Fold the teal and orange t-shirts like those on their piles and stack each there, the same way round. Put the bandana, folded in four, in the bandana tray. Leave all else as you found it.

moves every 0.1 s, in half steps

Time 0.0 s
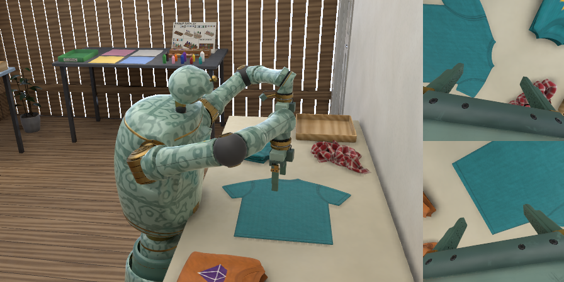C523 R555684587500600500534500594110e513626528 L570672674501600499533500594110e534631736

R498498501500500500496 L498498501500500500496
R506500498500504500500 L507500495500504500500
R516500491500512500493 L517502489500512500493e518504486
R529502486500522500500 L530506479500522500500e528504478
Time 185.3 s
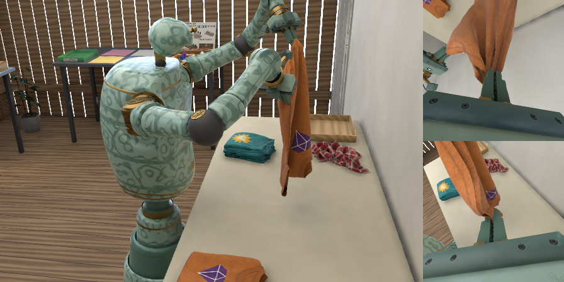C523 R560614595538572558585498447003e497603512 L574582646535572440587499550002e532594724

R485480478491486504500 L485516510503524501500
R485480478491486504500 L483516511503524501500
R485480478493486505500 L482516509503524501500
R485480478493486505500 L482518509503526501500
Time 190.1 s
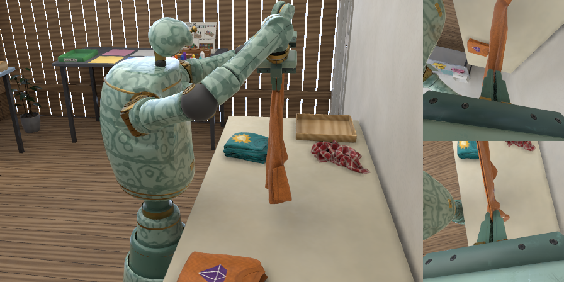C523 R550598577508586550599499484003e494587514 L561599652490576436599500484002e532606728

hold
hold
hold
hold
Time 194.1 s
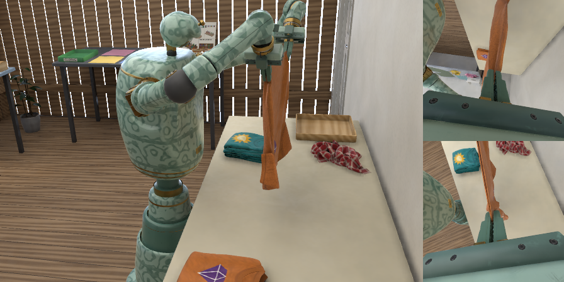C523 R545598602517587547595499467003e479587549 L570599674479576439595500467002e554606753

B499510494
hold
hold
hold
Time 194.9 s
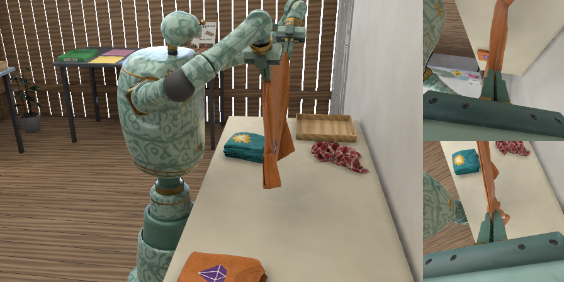C523 R545598603517586547594499466003e478587552 L570598675478576439594500466002e556606754

hold
hold
hold
hold
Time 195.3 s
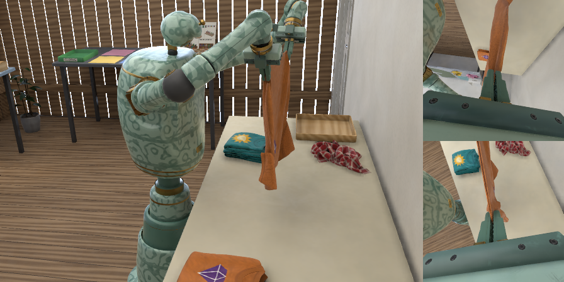C523 R545598603517586547594499466003e478587552 L570598675478576439594500466002e556606754

hold
hold
hold
hold
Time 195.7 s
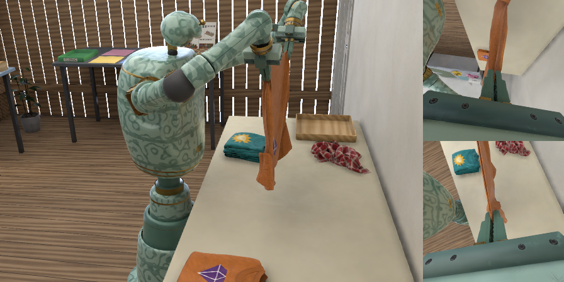C523 R545598603517586547594499466003e478587552 L570598675478576439594500466002e556606754

hold
hold
hold
hold
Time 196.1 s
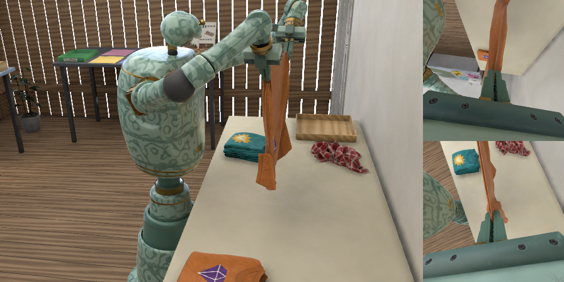C523 R545598603517586547594499466003e478587552 L570598675478576439594500466002e556606754

hold
hold
hold
hold
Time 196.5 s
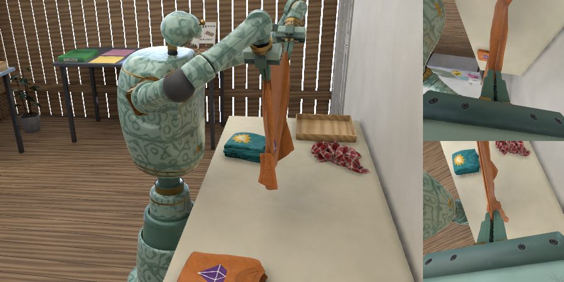C523 R545598603517586547594499466003e478587552 L570598675478576439594500466002e556606754

hold
hold
hold
hold
hold
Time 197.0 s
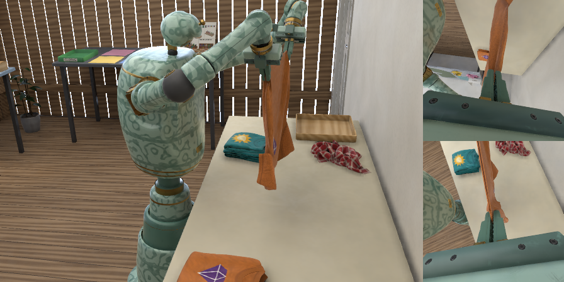C523 R545598603517586547594499466003e478587552 L570598675478576439594500466002e556606754

hold
hold
hold
hold
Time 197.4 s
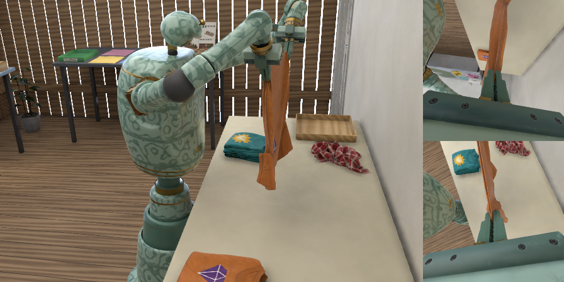C523 R545598603517586547594499466003e478587552 L570598675478576439594500466002e556606754

hold
hold
hold
hold
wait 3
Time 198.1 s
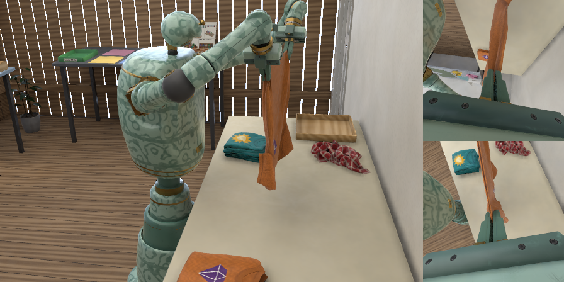C523 R545598603517586547594499466003e478587552 L570598675478576439594500466002e556606754

hold
hold
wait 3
R501500513500504500500 L509500507498504494500
R501502525503508501500 L521500515495508487500
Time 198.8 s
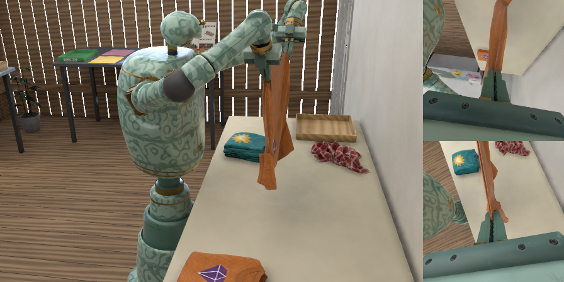C523 R545598604518586547594499465003e478587552 L571598675479576439594498465002e556607754

R501502540503512501500 L533500523492512480500
R500502549504516500500 L539500527490514474500
R499502552504518500500 L542500529489514472500
R498502550505518502500 L541502527489514472500
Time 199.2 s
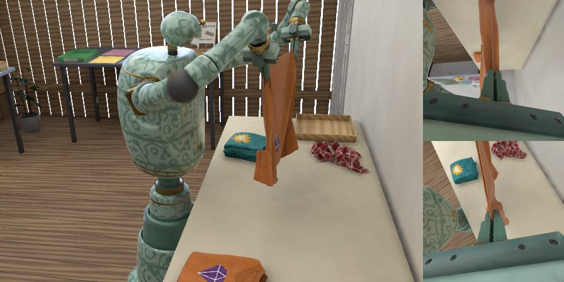C523 R545599613523585547589501455003e481588553 L579599680486575435588479457002e555610756

R498502548505516502500 L540502525489516472500
R497504546504516500500 L539500523489516472500
R494504545504518500500 L536500520489514472500
R493502546504518500500 L535500516489514472500
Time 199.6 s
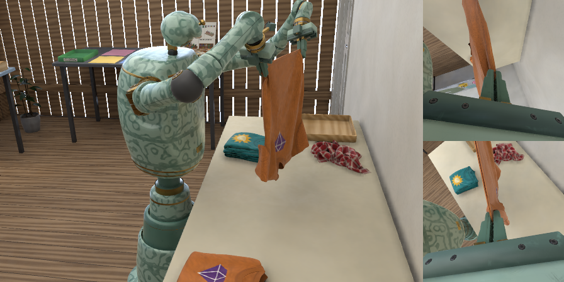C523 R545600624528584546583504444003e483588555 L588599685493571430576458450002e555614756

R490500545504516500500 L533500513489514472500
R489500543505516502500 L533502508490514474500
R486500540509520507500 L533502502495514476500
R484500541515522511500 L531500496501512480500
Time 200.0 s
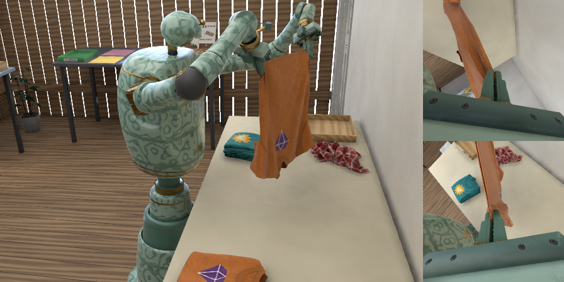C523 R543600633532583546574509433003e486587557 L595600688499567426561442446002e556618754

R482500542519522514500 L527500493503510481500
R480500542519522516500 L527500493505508481500
R479500545517522517500 L525500492505508481500
R482500546517522517500 L525502492505508481500
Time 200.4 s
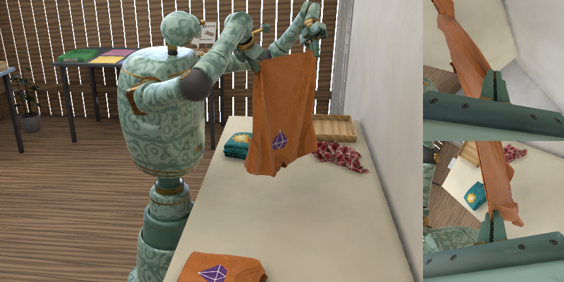C523 R539601643531580552560526424003e489589559 L601600686503570429548436440002e558616748

R483500548519522516500 L522502491503508481500
R483502550519522516500 L522500489503510481500e505502470
R484500552519522514500 L520500490505510481500e505502470
R485500553519522514500 L518502491505508481500
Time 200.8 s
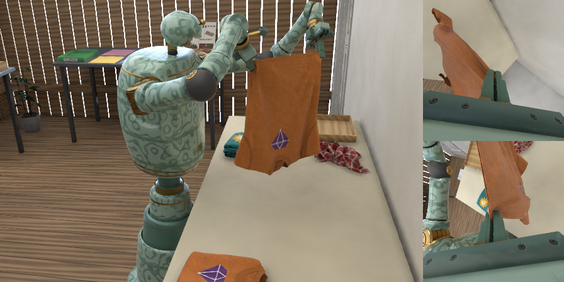C523 R535601653530576557543543420003e493590562 L607601684507572431535433434002e559616742

R486502557517522517500 L516502491505508481500
R491500558517522517500 L514502492503510481500
R490502562515522516500 L513502490503514481500
R490502566511522517500 L514504486503518481500
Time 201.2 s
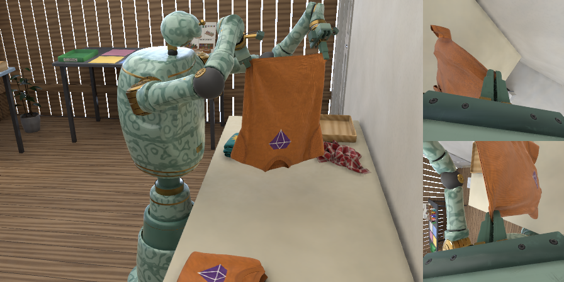C523 R533601666531573561523557421003e499590569 L610601682512572432520431430002e560617738

R494502571509524518500 L510502481503520481500
R496504575509522518500 L508502477501518482500
R497504579511522517500 L505502474501518482500e501498482
R501504577511522517500 L501504471504518483500e500496485
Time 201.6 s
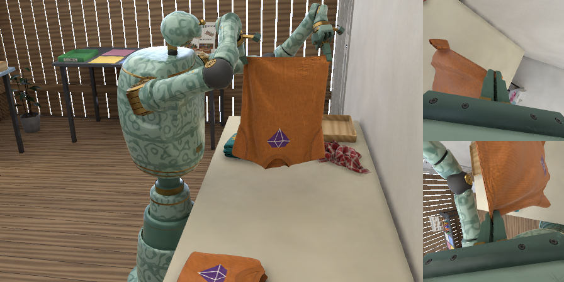C523 R532602680531573561504563422003e506586582 L612602678512572432503431427002e561616733

R502504564508518514500 L500502478503514486500
R503502544506512509500 L499500486500510489500
R503500523503506503500 L496500491500506494500
hold
